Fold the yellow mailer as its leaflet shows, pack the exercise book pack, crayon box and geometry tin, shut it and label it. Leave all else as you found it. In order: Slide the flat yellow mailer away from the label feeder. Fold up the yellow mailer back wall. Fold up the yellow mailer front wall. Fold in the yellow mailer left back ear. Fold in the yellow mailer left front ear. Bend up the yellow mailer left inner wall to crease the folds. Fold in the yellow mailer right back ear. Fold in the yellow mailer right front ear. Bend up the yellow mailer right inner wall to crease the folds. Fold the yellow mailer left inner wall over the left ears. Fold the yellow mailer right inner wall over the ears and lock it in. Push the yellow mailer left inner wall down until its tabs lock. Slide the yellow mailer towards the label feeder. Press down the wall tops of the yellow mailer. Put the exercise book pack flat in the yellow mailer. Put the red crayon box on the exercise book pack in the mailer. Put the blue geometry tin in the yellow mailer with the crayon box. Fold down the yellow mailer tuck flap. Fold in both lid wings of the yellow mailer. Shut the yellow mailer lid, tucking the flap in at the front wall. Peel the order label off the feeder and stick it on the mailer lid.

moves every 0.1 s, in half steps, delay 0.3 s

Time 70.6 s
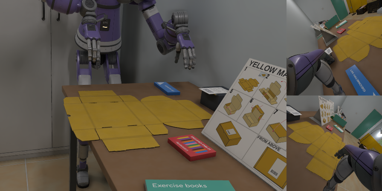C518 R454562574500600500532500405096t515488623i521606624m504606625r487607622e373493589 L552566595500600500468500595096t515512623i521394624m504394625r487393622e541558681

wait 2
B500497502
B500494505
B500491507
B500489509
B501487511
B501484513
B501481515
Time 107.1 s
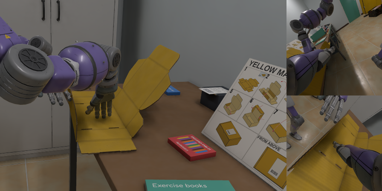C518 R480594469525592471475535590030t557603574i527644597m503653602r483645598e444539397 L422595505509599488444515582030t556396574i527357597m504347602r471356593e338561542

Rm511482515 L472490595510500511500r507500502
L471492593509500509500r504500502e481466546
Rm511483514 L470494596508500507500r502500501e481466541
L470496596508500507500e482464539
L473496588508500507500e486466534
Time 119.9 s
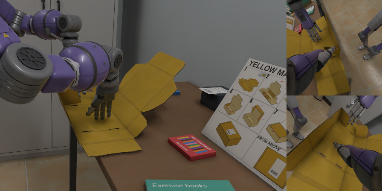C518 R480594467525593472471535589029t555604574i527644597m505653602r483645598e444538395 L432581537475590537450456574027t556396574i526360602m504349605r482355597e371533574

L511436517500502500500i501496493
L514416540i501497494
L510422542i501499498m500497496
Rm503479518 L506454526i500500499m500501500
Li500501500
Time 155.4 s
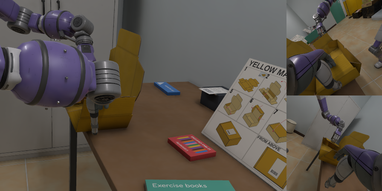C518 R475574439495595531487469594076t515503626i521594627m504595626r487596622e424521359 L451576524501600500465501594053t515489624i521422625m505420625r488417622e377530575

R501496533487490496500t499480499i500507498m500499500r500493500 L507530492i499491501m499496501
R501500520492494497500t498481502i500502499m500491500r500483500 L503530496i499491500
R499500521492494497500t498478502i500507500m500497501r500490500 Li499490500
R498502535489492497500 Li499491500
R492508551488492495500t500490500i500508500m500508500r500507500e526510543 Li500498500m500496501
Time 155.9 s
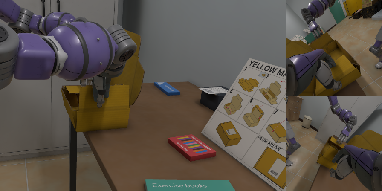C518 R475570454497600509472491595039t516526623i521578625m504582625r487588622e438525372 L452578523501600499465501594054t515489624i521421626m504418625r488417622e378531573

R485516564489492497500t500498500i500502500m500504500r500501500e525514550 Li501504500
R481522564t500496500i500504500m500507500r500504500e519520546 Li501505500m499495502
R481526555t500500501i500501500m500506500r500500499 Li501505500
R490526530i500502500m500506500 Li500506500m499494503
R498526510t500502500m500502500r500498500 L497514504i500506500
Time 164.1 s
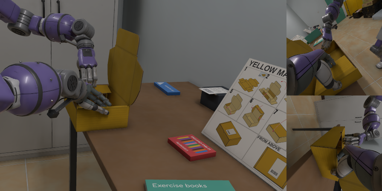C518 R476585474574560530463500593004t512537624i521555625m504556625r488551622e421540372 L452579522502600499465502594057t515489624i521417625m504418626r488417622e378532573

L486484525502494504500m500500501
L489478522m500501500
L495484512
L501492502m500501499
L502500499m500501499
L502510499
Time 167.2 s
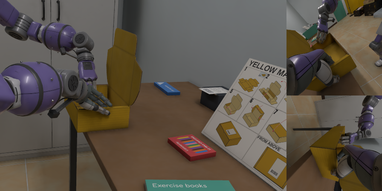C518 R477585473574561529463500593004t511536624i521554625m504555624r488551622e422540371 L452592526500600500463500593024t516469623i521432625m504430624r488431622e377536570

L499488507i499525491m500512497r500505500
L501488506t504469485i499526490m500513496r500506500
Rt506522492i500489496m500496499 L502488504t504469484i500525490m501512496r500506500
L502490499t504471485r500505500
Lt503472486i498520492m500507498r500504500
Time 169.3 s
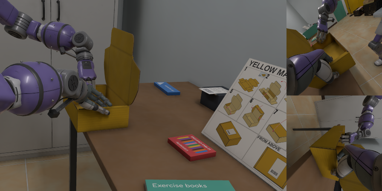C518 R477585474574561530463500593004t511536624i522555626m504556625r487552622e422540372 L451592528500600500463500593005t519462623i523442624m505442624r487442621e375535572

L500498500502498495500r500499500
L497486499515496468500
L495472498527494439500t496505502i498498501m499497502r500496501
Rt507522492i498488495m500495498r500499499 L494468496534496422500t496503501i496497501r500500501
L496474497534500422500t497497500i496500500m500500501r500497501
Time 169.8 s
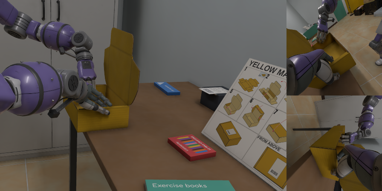C518 R477585474574561530463500593004t511536624i522555626m504556625r487552622e422540372 L451592528501600500462500593009t520465622i525441624m505441624r487441621e375535572

L499482498534502422500t498502501i498498501m500499500
L502488499530502431500t499501501i499501501m500503500r500503500
L500494500518500457500t499503501i500503501m500505500r500506500
Lt500501500i500506500
Li500506500m500505500r500506500
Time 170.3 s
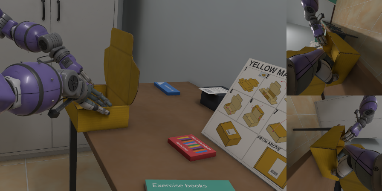C518 R477585474574561530463500593004t511536624i520555626m504556625r487552622e422540372 L453584528564572527460500592014t515467624i521438625m504438625r487437622e353536575

Rr501497499 Li500507500m500505500r500506500
Li500504500m500501500r500506500
Lt501494499i500504498m500501499
Lt501487497i499507496m500503498
Lt502481493i499511494m500505497
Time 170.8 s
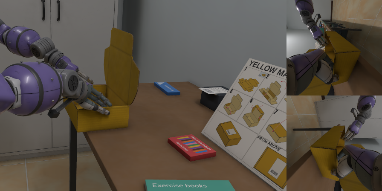C518 R477585473574561530463500593004t511536624i520555626m504556625r487552622e422540372 L453583528573562531460501592009t515468624i521445627m504445626r487447622e346540571

Lt502482493i499513494m501506496
Lt502482494i499514495m501508497r500501500
hold
L500504500t502482494
L501512502t502482493
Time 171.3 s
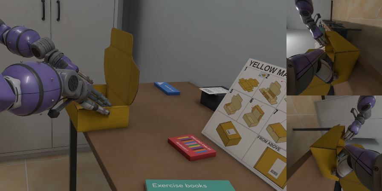C518 R477585474574561530463500593004t511536624i520555626m504556625r488552622e422540372 L453583528572562531460501592005t515464623i521445625m504444625r487450622e346540571

L501522502
L501530502501500502500
L501536502
Lt506481493r501503499
hold
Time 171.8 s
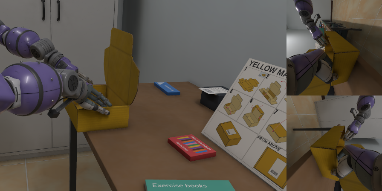C518 R477585473574561530463500593004t511536624i520555626m504556625r488552622e422540372 L453584528573561531460501592004t513465623i520446626m504445626r487451622e346540571

L500516504
L500508504
hold
hold
B501500500
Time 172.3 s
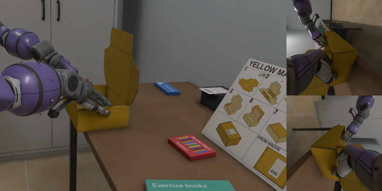C518 R477585473574561530463500593004t511536624i520555626m504556625r488552622e422540372 L453585528573560531461501592004t512465623i520446625m504446625r487451622e346541570

B509496501
Rt508522491m501495497r500498499 B524490504
B538485506
Lt504480493i500512495m500506497r500501499 B545482506
B542483506
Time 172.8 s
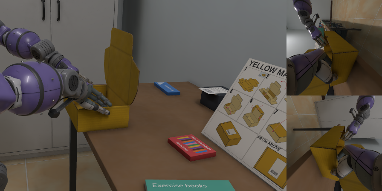C518 R478585474574561530462500593004t512536624i520555626m504556625r488552622e423540372 L454585528573561531460500592005t512465623i520446625m504446625r488451622e347541571

B532487505
B515494502
Rt505521492m500495498r501497499 Lt506480493r501503499
hold
hold
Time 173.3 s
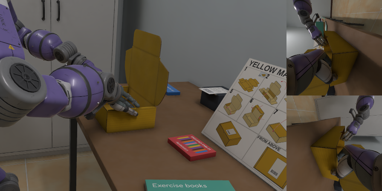C518 R499585476573561532460500592004t512536624i520555626m504556624r487552622e446540373 L475585530572561533459500591004t512466623i520447625m504446625r487451621e366541570

hold
hold
R533500517500502500500 L536500518500502500500
R564500533 L569502534
R582502541500502500500 L590502544500502500500
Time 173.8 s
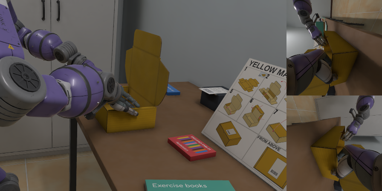C518 R499585476573561531461500592004t511536624i520555626m504556625r488552622e447540373 L475585530572561533459500591005t512466624i520447625m504446625r488451622e367541570

R580502538500504500500 L586502541498504501500
R575502538 L583502539
R570502536500504500500 L578502539500502500500
R549502525 L552502527
L519502511t504480493r500502499
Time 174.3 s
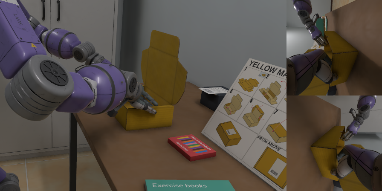C518 R516585484574560530463500593004t512536624i520555626m504556625r488552622e456540382 L493585538573561531461501592005t513466624i520447625m504446625r488452622e382537574

hold
hold
R500512500 L500512500
R500522500 L500522500
R499522498
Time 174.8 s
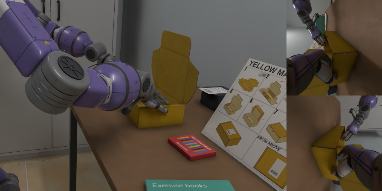C518 R524585488574560529464500593004t512536624i520555626m504556625r488552622e463539389 L502585543574560530462500592005t512466624i521446625m504446625r488451622e393532575

R501520497497500504500
R501508497 L498508501
R501496497t508521492 L498498501
R500496500 L500496500
hold
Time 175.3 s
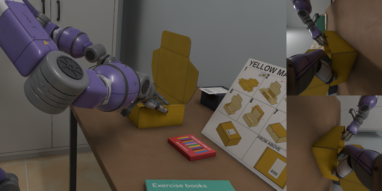C518 R524585488575560529464500593004t511536624i520555626m504556625r488552622e463539389 L502585542575559530462501592004t511466623i520447625m504446625r487451622e393532575

R500498500
hold
hold
hold
R499498498
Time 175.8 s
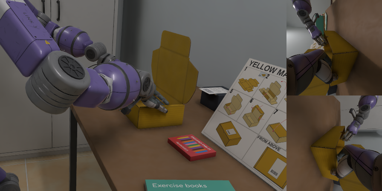C518 R524585488574561529464500593005t512536624i520555626m504556625r488552622e463539389 L502585543573561530462500592005t512466624i521447625m504446625r488452622e392532575

L497498499
hold
Lt503480493
hold
hold
R499504498t504517494i500490496r500498499
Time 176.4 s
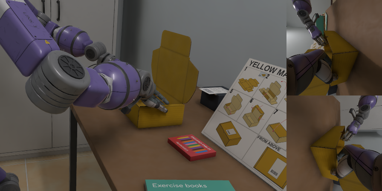C518 R524584487574561529464500593005t513536624i520555626m504556625r488551622e463539389 L502584542574561530462500592005t513466624i521446625m504446625r488451622e392532575

R499510498t504514496i500492497m500496499
R500520500t504512496i500493497m500497499r500499499
R500530500t504511497
R499530498t504510497i500495498m500498499
R499522498r500499500
R498502496t504510497i500497499m500499499r500498499
R499486498t504509498m500499500r501496498
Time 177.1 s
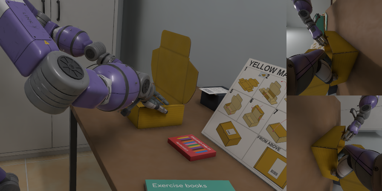C518 R524586488575560529464500593005t512535624i521555625m504556625r487552621e463539389 L501584542574560530462500592005t512466624i521446625m504446625r488451622e392532575

R501486497
R502490499t502509498
hold
hold
R500508500t502512496i499494498m500497498 Lt503476490i499515493m501507496
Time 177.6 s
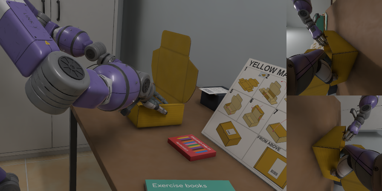C518 R524586487574561529464500593006t513535624i521555625m504556625r487555622e463539389 L502584542574561530462500592005t512465624i521446625m504446625r488451622e392532575

R500514500t502514495i499493497 Lt503477491i499514494
R500512500t501505499i500498500m500499500r500499499 Lt501492498i500505498m500502499r500501500
Rt500499500i500501500m500501500r500501500 Lt500501500i501499500m499500500r500499500
Rt500498500i500501500m500502500r500502500 Lt500502500i501498500m499499500
Rt500498500i500502500m500502500r500502500 Lt500502500i500498500m500498500r500498500
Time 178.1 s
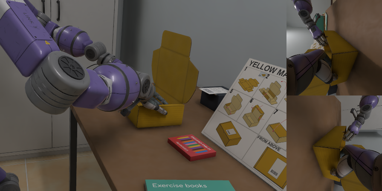C518 R524586487574561529464500593005t513535624i521556625m504556625r487556622e463539389 L502584542574561530462501592004t512465623i520446625m504446625r488451622e392532575

Rt500497500i500502500m500503500r500502500 Lt500502500i500498500m500498500r500497500
Rt501495500i500507499m500506500r500507500 Lt501505500i500494500m500493500r500492500
Rt502491500i500510499m500510500r500512499 Lt502509501i500488500m500488500r500487500
Rt502494500i500509500r500510499 Lt502506501i500490500m500490500r500484500
Rr500505500 Lt502503500r500490500
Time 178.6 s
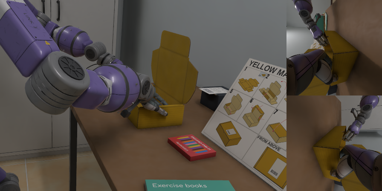C518 R524587487574561529464500593011t513533624i521558626m504559625r487558622e463540389 L502584543574561530461500592010t512468624i521443626m504443626r487449622e392532575

Lr500494500
Lt501500500
R500498500498500505500 L500498500498502505500
R499482498489500528500e524478508 L498488501488502529500
R498466496479500551500 L497474504478500554500e551434521
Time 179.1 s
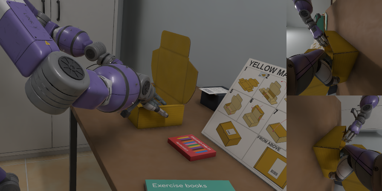C518 R524587487574561529464500593028t515525624i521569625m504569625r487570622e463540389 L501584543574561530461500592029t514475624i521432626m504431626r487432622e392532575

R496454497471498571500 L496464506471500571500e561448505
R494450496466498583500 L492464497466502583500
R497452490474498567500 L492462506471502566500
R506466477487498536500 L488472520484502535500
R509488473 L486488525
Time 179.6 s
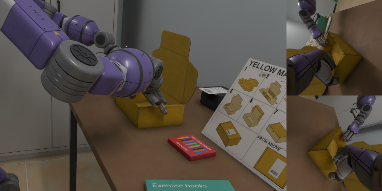C518 R523583486551584519464500593029t515525624i521569625m504569625r487569622e471533393 L500581543550584521462500592029t515475624i521432626m504431626r487431622e401522578

R504504482 L490506516
R502518495 L498518505
R502522499 L503524501
R502520499 L501522502
hold
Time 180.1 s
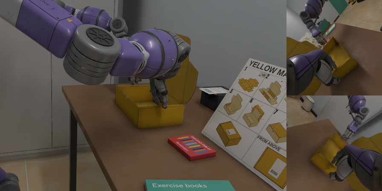C518 R522576482523597509463500593029t515525624i521569625m504569625r487569622e477527399 L496576546523597509463500593029t515475624i521431626m504431626r487431622e408518577

R504506498 L498508505i501497501
R504484495 L497486508i501496501
R491466478501510506500t500494500i500507501m500506500r500506500 L479468511496490505500t500505500i502490501m500495500r500495500
R466458450507528514500t500489500i500512500m500511500r500511500 L443458511484472504500t500511500i501487500m500489500r500489500
R446464429514540522500t500484500i500516500m500515500r500515500 L412464511476460506500t500515500i500486500m500485500r500487500e395474545
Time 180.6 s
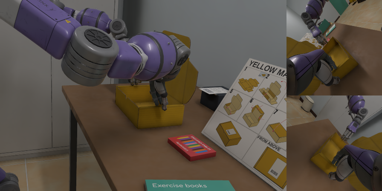C518 R522578481523597511463498593028t515525624i521568625m504569625r487569622e476527400 L496578546524597508463501593028t515475624i520434625m504431626r487431622e408518576

R439466424517546525500t500483500i500516500m500517500r501515500 L400468511471456506500t500517500i499485500m501483500r500485500e381468540
R439468421517546525500t500482500i500516500m500517500r500517499 L403470512470454507500t500518500i499485500m501483500r500482500e379462531
R440470423515544526500t500482499i500516499m500517500r500515499 L404470513470454507500t500518500i500484500m500483500r500481500
R451478440514534522500t501484498i500512499m500515500r500513500 L424476510476464506500t500516498i500486498m500484499r500484499
R477490472506518512500i500508499 L463488503m500490499
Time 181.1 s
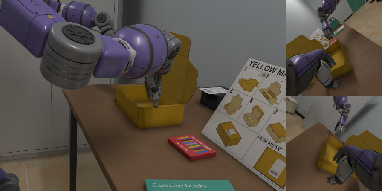C518 R513569469512598514488488598062t515509625i521586626m504585625r487585622e469524380 L481569549518598499441512580061t515490625i521414626m504415626r487416622e389513585

R496498493t500496499i500504499r500507500 L492498502496496502500i500497499r500495500
Lr500498500
L500502500
hold
hold
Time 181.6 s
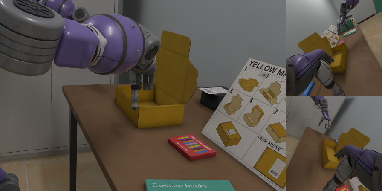C518 R503564457503598521515479597096t515488623i521605624m504606625r487605622e458515364 L466564550516598488423521560096t515512623i521398625m504394625r487394621e370506588

hold
R502504499 L501502502
hold
hold
hold
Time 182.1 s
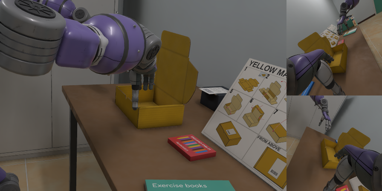C518 R503564457503598520514479597096t515488623i521603625m504606625r487607622e458515364 L466564550516598488423520560096t515512623i521395624m504394625r487393622e371506588

hold
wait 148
R525504544486484498500e544528556
R553508585470468495500e588548619
R573510600461456493500e604536660
R577516580454450494500
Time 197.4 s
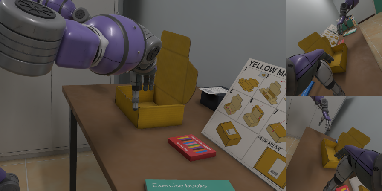C518 R503565457502598519513480597096t515488623i521604625m504606625r487607622e458515364 L466565550516598488423520561096t515512623i521394624m504394625r487393622e371506588

R576516544452448493500
R568522510455452491500
R546524497470470495500
R516526496487488497500
R503524496
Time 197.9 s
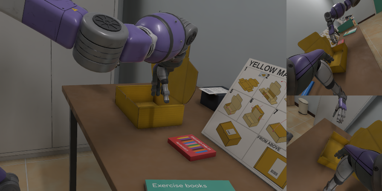C518 R522569474506599484472517595096t515488623i521604625m504606625r487607622e481520401 L466565551516598488423520561096t515512623i521394624m504394625r487393622e371506588

R500520496
R504518494
R505518488
R507524483
R508528480m499500501
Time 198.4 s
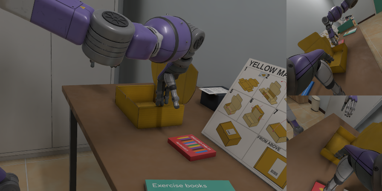C518 R526574473509597476464526590096t515488623i521604625m504606625r487607622e483519411 L466565550516598488423520561096t515512623i521394624m504394625r487393622e371506588

R505528484
Rm498498502
R502526490m498497503
hold
Rm498496503
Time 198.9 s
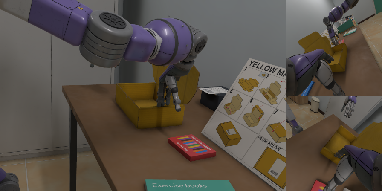C518 R527575471509597480463522590096t515488623i521604625m505608623r487607622e483520410 L465565550516598488423520561096t515512623i521394624m504394625r487393622e371506588

Rm497497503
Rm497497503
Rm497500503
hold
Rm497510501
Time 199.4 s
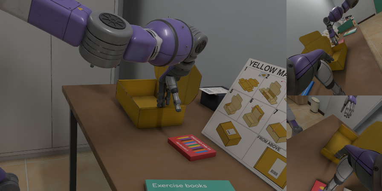C518 R527575471509598481463521591096t515488623i521604625m505603625r487607622e483520409 L465565550516598488423520561096t515512623i521394624m504394625r487393622e371506588

Rm497517499
Rm497521498
Rm497523498
Rm497525497
Rm497525496
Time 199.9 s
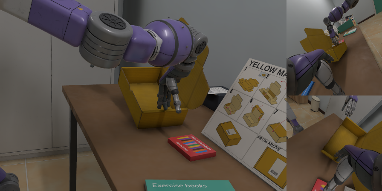C518 R527576470509597478464523590095t515488623i521604625m504592627r487607622e483520409 L465564550516598488423520561096t515512623i521394624m504394625r487393622e371506588

Rm497526495
Rm497524496
hold
Rm498508499
Rm498505500
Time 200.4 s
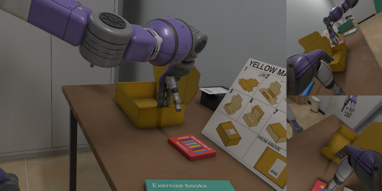C518 R527575470509597479464523590096t515488623i521604625m503614623r487607622e483520409 L465565550516598488423520561096t515512623i521394624m504394625r487393622e371506588

Rm498503500
Rm498501501
Rm498500501
Rm498498502
Rm498497502 L503502501
Rm498496502
Rm499495502
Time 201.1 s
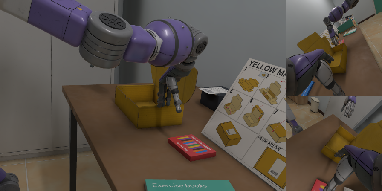C518 R527575470509598480464522591096t515488623i521604625m504615623r487607622e483520409 L465564550516598488423520561096t515512623i521394624m504394625r487393622e371506588

Rm499494503
Rm499493503
Rm499492503
Rm499492503
Rm499492503
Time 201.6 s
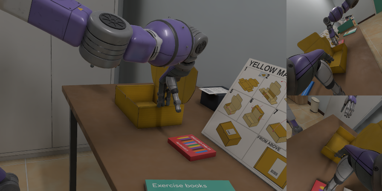C518 R527575471509598481463521591096t515488623i521604625m504612624r487607622e483520409 L465565550516598488423520561096t515512623i521394624m504394625r487393622e371506588

hold
Rm500499501
Rm501503499
R499514498i499497501m501503498
R498516501i500496501m501503498
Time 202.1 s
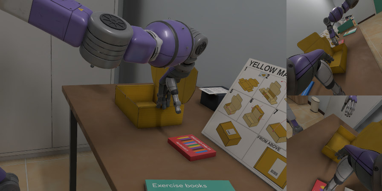C518 R527576470509597479464522590096t515488623i521608623m503603627r487607622e483520410 L466565550516598488423520561096t515512623i521394624m504394625r487393622e371506588

R496516506
R496516506i500497501
R497516504
R496516502i499500500
R496516502m500503500
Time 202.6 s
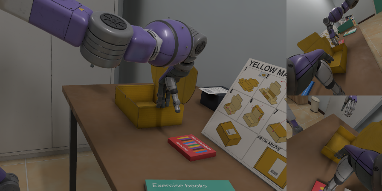C518 R527576471509597479464523590096t515488623i522605624m504605625r487607622e483520410 L465565550516598488423520561096t515512623i521394624m504394625r487393622e371506588

Ri499502499r500502499
R498518501m500505500
Rm500505499
Ri499504498m500506499
Ri499505498m500507499r500502499
Rm500508499
Ri498506497r500503499
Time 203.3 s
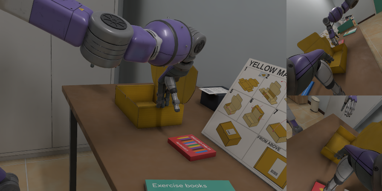C518 R527576472509597478464523590096t515488623i521602625m504603626r487606621e483520411 L465565550516598488423520561096t515512623i521394624m504394625r487393622e371506588

Rm500508498
Ri498507497m500509498
Rr500501500
Rr500499501
Ri499505497r500498501
hold
Ri499506497m500507499
Ri500506497r500497501
hold
